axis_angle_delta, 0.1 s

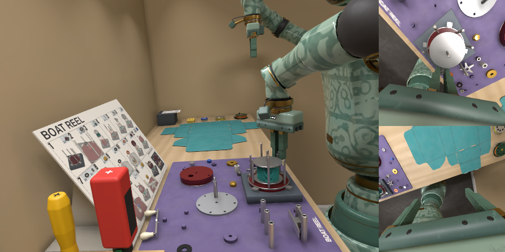R 391 -237 372, 0 0 -100, 0 -100 0, 110. L 354 234 98, 0 0 -100, 73 -69 0, 10. Base. Camera 446 907 358, 21 -95 -24, -98 -19 -10

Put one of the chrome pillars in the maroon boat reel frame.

right position: 0.0 0.0 -0.1; rotation: 0.07 0.98 -0.18 0.1
left position: 0.1 -0.1 -0.6; rotation: -0.78 -0.63 0.04 0.1; gripper: 0.0
base: 0.0 0.0 0.0
